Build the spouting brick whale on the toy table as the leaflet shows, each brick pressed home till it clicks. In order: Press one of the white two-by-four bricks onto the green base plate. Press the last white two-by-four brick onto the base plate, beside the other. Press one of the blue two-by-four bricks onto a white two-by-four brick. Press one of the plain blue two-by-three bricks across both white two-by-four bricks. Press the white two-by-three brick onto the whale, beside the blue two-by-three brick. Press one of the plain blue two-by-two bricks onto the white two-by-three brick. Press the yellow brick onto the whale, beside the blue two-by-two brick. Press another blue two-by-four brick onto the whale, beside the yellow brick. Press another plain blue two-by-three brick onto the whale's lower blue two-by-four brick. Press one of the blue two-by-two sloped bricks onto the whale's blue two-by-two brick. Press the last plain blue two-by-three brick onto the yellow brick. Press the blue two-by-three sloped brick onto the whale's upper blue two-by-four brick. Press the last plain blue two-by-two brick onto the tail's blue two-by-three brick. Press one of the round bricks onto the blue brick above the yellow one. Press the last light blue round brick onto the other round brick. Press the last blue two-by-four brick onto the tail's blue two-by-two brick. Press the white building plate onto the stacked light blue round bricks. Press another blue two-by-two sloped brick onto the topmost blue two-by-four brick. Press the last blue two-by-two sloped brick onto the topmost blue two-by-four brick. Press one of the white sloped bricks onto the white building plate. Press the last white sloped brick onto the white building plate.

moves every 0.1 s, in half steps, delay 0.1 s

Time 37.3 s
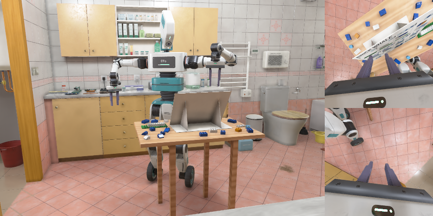C512 R394598775500600500419500442046e394503845 L596548671499600500402499518046e642503727

L553566567502468503500
L556570560502468503500e512548601
L560572551501470502500e510512600
L565574546501470502500e503502597
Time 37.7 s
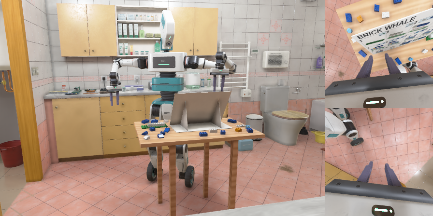C512 R394598775500600500419500442046e394503845 L607562686496600499400496494046e647518748

L565576539501470502500e495512583
L565578530498470501500e490518572
L564582524498470501500e488518557
L563586518499468503500e489518545
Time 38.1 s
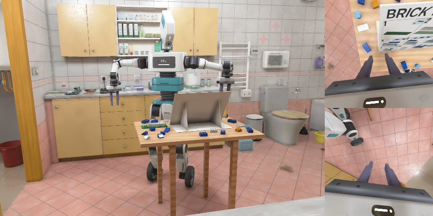C512 R394598775500600500419500442046e394503845 L621579694494600498405494471046e646520767

L557590512499468503500e490518531
L549592505498470501500e492518518
L535584501498474501500e494518506
L522574499498478501500e496516500
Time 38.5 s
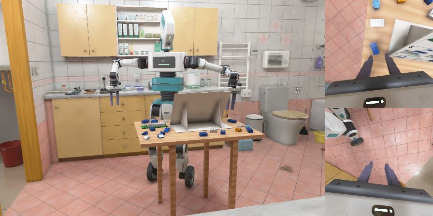C512 R394598775500600500419500442046e394503845 L634599697493600496414492449046e644524774

L511552499497484499500e496514500
L503532501499490498500
L500514500
hold
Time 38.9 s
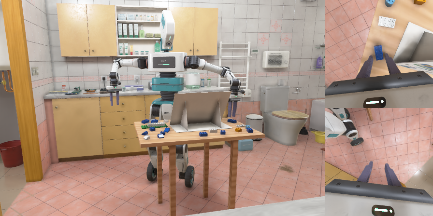C512 R394598775500600500419500442046e395503845 L637611697493600495422491439046e643527774

hold
hold
hold
L498510501
L497522499
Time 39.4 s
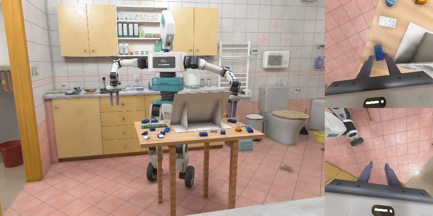C512 R394598775500600500419500442046e395503845 L637612697493600495422492438046e643527773

L498528497
L498528497
L497524499
L497516499500500500460e497510499
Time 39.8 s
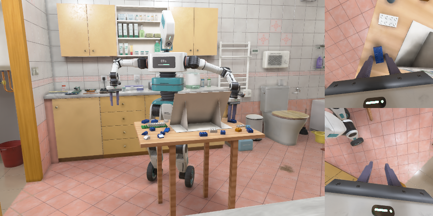C512 R394598775500600500419500442046e395503845 L636618696493600495422492438046e644528772

L499508498498500501460
L500504500500500500460
L500500500500500500500
L500500500500500500468
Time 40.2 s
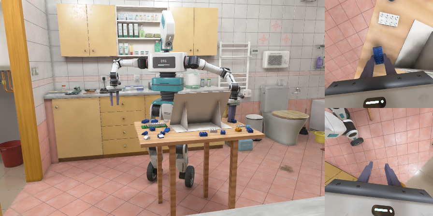C512 R394598775500600500419500442046e395503845 L636619696493600495422491438031e643529772

hold
L500498500
L500486500
L500472500
L500448500500504500500
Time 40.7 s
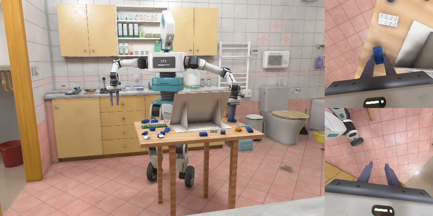C512 R394598775500600500419500442046e395503845 L636617696493600494422491438031e643529772

L498422501500508500500e502482512
L496400500500520500500e503480510
L493386499500530500500e505476502
L483380498503534501500e508480493
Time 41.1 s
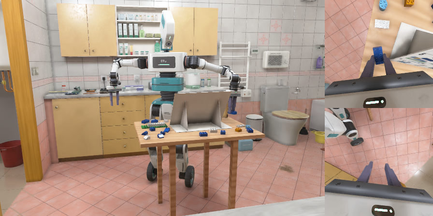C512 R394598775500600500419500442046e394503845 L636599696493600494416491447031e644525775

L470380496503536501500e509482479
L449388491503536501500
L429400487500536500500e515462457
L406422483500538500500
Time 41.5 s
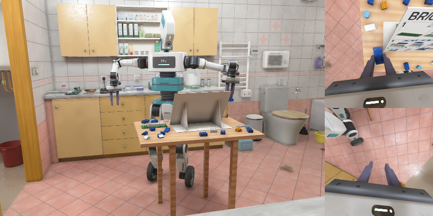C512 R394598775500600500419500442046e394503845 L627573695492600497405491471031e646520771

L389444481501538502500
L381464479501536502500
L376480479501536502500
L375492480501536502500
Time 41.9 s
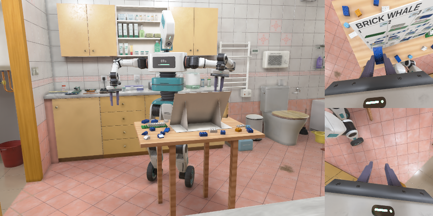C512 R394598775500600500419500442046e394503845 L603562691492600499400492499031e648513756

L374500479501536502500
L375508478499536503500
L375514478499536503500
L375518478499536503500
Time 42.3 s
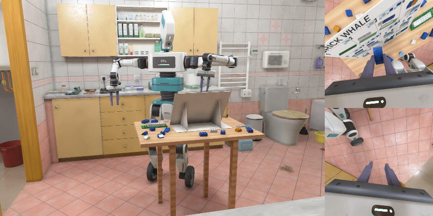C512 R394598775500600500419500442046e394503845 L576563687493600502404492526031e644505732

L375522478499534503500e427464385
L378526478499534503500
L380526477499536503500
L378532478499536503500
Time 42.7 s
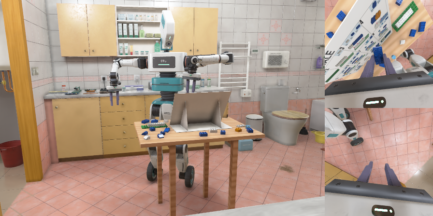C512 R394598775500600500419500442046e394503845 L549568683493600505414492551031e628497706

L379534476499536503500
L379536476498536501500
L380540477498534501500e379508443
L382542476499534503500e380512457
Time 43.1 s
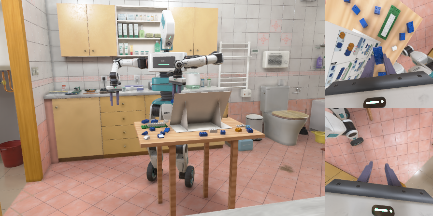C512 R394598775500600500419500442046e394503845 L523575679495600507431491572031e603497688

L383546475497536504500
L386552476497536502500
L391556476498536501500
L396564478498536501500
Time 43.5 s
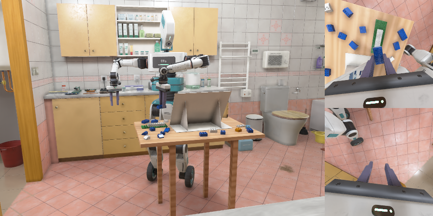C512 R394598775500600500419500442046e394503845 L498586675497600509453491588031e576502681

L406572479497534502500
L433576482497530502500e418544518
L463572486497524504500e444538515
L485556490497516504500
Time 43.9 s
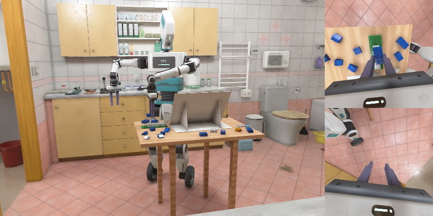C512 R394598775500600500419500442046e394503845 L480601673499600510476490597031e553513683

L496536493497510502500
L502518495
hold
hold
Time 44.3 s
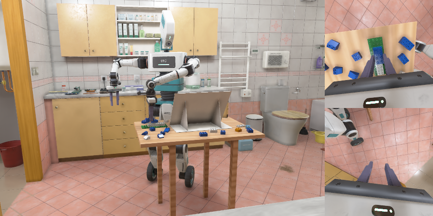C512 R394598775500600500419500442046e394503845 L479608672498600508482491598031e549517685

hold
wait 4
L501508497502500499500
L501518497
L499522498
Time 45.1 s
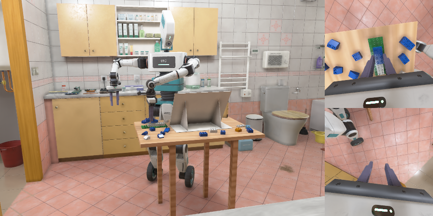C512 R394598775500600500419500442046e394503845 L479608671498600509482491598031e549518685

L500520500
L501516502
L503514501
L504518503
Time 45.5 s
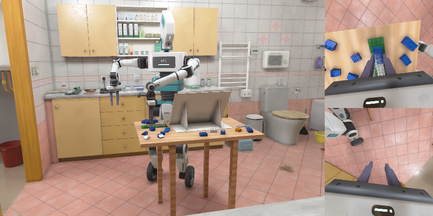C512 R394598775500600500419500442046e394503845 L479612671498600509482491598031e548520686

L504524503502500499500
hold
L505522504501500497500
hold
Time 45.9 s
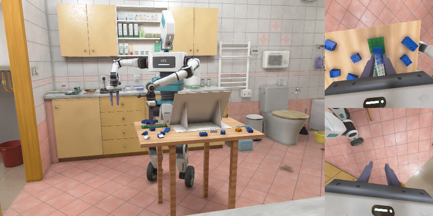C512 R394598775500600499419500442046e394503845 L479613671498600509482491598031e548521686

hold
L503510501502500499500
L500502500500500500515
L500500500
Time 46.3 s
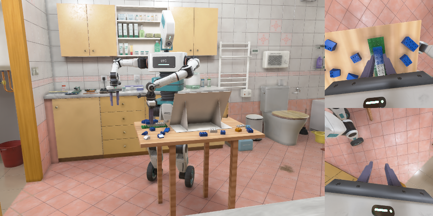C512 R394598775500600500419500442046e394503845 L479613671498600509482491598031e548521686

hold
hold
L500496500
L500486500
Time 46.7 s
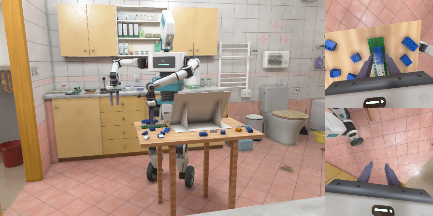C512 R394598775500600500419500442046e394503845 L479613671498600509482491598046e548521686

L500476500
L501468506
L503466519500498500500
L506474540500488500500e519474489
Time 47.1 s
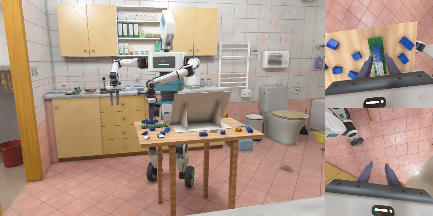C512 R394598775500600500419500442046e394503845 L479607672498600509482491598046e549518685

L510484559497476499500
L511494569496468497500
L512500571496464497500
L512506571496462497500
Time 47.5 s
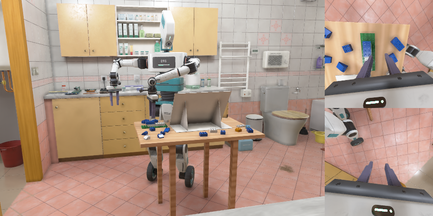C512 R394598775500600500419500442046e395503845 L481604685498600506463494593046e554513683

L511510569496462497500
L510518563495464496500e486502503
L510526556495466496500e484506504
L506526536499474498500e489512504
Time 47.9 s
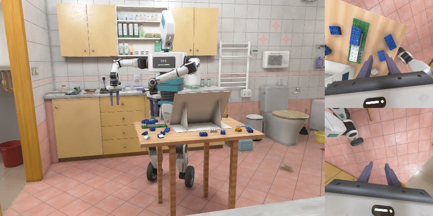C512 R394598775500600500419500442046e395503845 L484607700499600501439499579046e554513683

L503522517499484498500
L500512504
hold
hold
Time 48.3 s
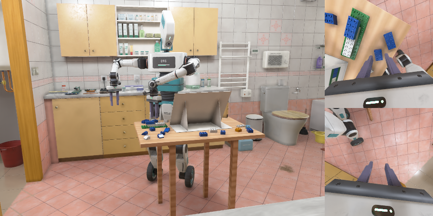C512 R394598775500600500419500442046e395503845 L485611703500600500431500573046e552515684

L502512499
L503524496
L501530497
L500530500
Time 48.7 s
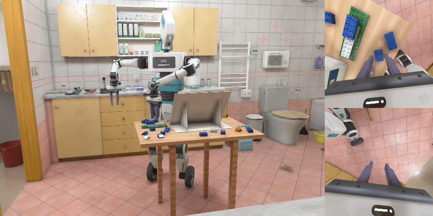C512 R394598775500600500419500442046e395503845 L485614703500600500431500573046e552517684

L501524502
L500516500
hold
L500502500
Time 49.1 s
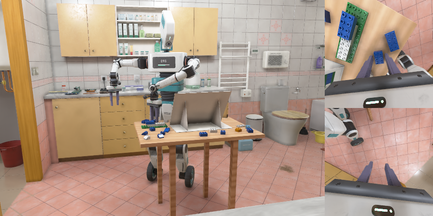C512 R394598775500600500419500442046e395503845 L485619703500600500431500573046e551520685

L500500500500500500460
L500500500500500500460
L500500500500500500460
hold
L500500500500500500465
hold
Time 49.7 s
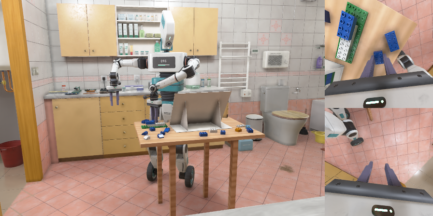C512 R394598775500600500419500442046e395503845 L485619703500600500431500573030e551520685

L500498500
L500488500
L501476497
L501466493
L502462483502502499500
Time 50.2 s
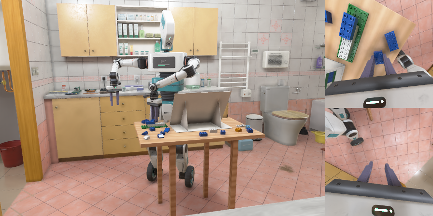C512 R394598775500600500419500442046e395503845 L485617703500600500431500573030e552519685

L507460464502512499500
L512462448500524500500e525470491
L514464439500532500500e523468492
L515468437500536500500
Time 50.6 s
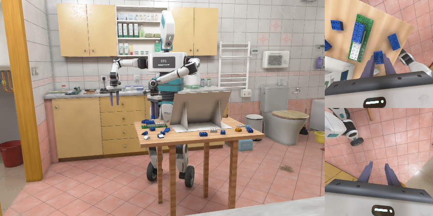C512 R394598775500600500419500442046e395503845 L486608696500600500439500579030e555513683

L514474435500538500500
L514478435500538500500
L514490439498536501500
L512504448497532499500
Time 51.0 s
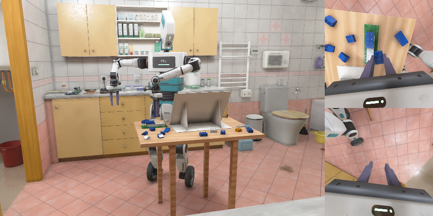C512 R394598775500600500419500442046e394503845 L490602681500600501463499593030e560509681

L507516467499524498500
L503518485500514500500
L502512495498506501500
hold
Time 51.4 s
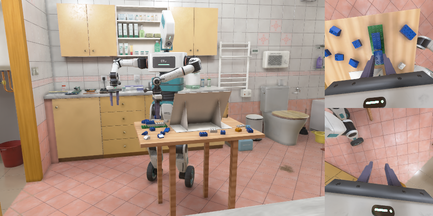C512 R394598775500600500419500442046e394503845 L491604674500600501481499598030e561511682

L500500500500502500500
hold
hold
L500512500
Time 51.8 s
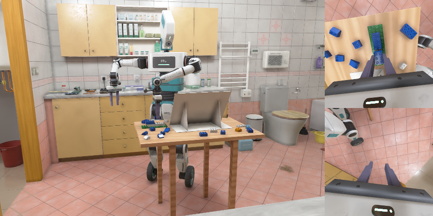C512 R394598775500600500419500442046e394503845 L491605673500600500482500598030e561511682

L498524501
L498528501500502500500
L497524499e492508502
L497522499e492506502
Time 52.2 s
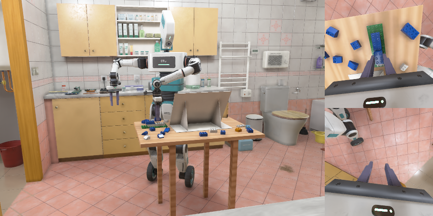C512 R394598775500600500419500442046e394503845 L491609673500600500483500598030e560514682

L498518501
L501516502
L503514501
L504520503502500499500
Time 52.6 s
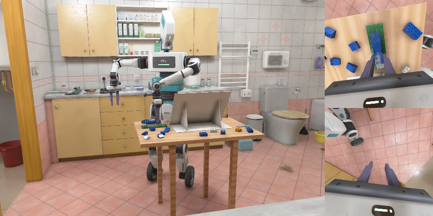C512 R394598775500600500419500442046e394503845 L491612673500600500483500598030e559515682

L505524504
L505524504
hold
hold
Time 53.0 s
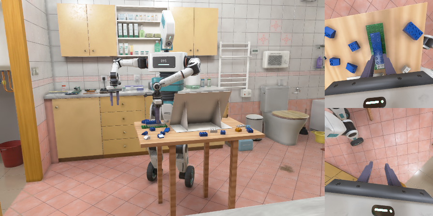C512 R394598775500600499419500442046e394503845 L491613673500600500483500598030e559516682

L503510501
L500502500500500500516
L500500500
hold
hold
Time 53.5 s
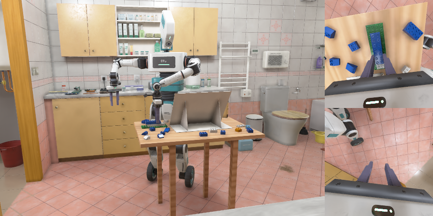C512 R394598775500600500419500442046e394503845 L491613673500600500483500598030e559516682

hold
hold
R502500499 L500498500
R508500489 L500490500
R517500477 L500480500
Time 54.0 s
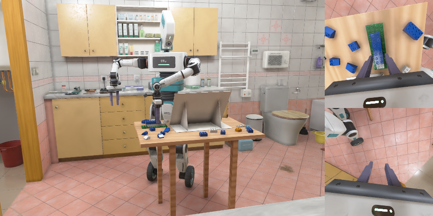C512 R394598775500600500419500442046e394503845 L491613673500600500483500598046e559516682

R535498460 L497466499
R551496444 L493452499
R569496434 L478440498e487464498
R583494431 L464434497
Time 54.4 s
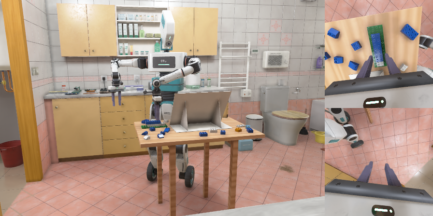C512 R401597766500600500419500442046e389504836 L490605673500600500482500598046e560512682

R587492434 L460438497
R591494438 L465446499
R596494442e484508376 L474464498
R597492448 L481480499
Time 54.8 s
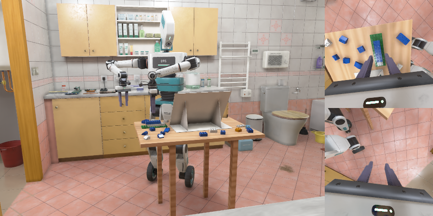C512 R420596752500600500419500442046e381508812 L482592673500600500483500598046e554505682

R599492452 L491494500
R604494456
R604496461e534514371 L500500500
R604496465e547514375
